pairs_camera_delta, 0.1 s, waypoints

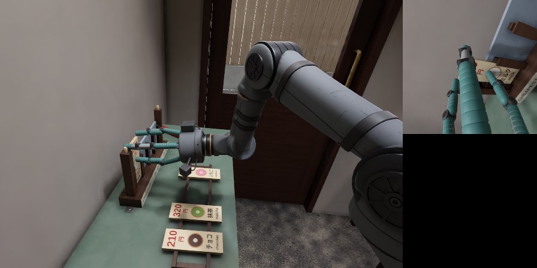R -191 38 622, -99 3 13, 13 6 99, 79. Camera 515, 5 -88 -48

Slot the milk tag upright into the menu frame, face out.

position x=-4 y=+1 z=+3 rotation rx=-0.1 ry=-0.1 rz=+0.1 grip=+6
